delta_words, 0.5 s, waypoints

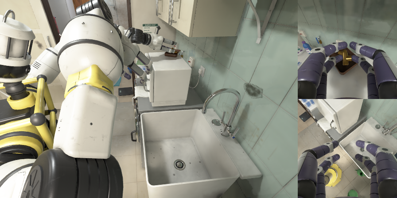R -59 320 695, 32 81 49, 83 0 -56, 61, tips 29 -43 235, 29 44 235, -29 44 234, -29 -44 235. L 195 339 1282, 84 32 44, 47 0 -88, 6, tips 29 19 231, 29 -12 229, -29 -30 235, -29 28 234. Camera 1059, 0 57 82, 100 0 0

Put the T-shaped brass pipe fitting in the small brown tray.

R open 1t500500500i500501500m500500500r500499500 L right 3 down 11 away 3 tipaway 0 close 1t500500501i500500500m500517494r500484495
